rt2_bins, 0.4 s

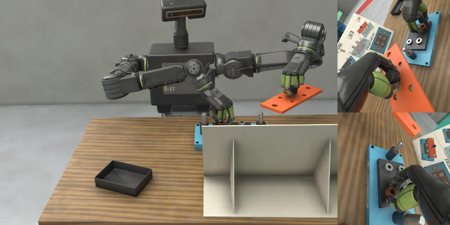R 388 163 58, -1 0 -100, 51 86 -1, 21, tips 15 28 124, 24 63 126, 6 64 125, -10 40 63, -21 39 57. L 368 412 163, 9 7 -99, -71 70 -1, 13, tips 16 -31 123, 24 -60 125, 5 -60 125, -10 -43 56, -22 -41 51. Base. Camera 1757 111 780, -89 -9 -44, -7 100 -6

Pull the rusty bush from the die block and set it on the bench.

0 128 126 153 128 128 128 239 129 130 127 127 127 127 128 127 128 128 128 125 128 128 125 128 128 128 128 128 128 255 128 128 128 128 128 128 128 128 128 128 128 128 128 128 128 128 128 128
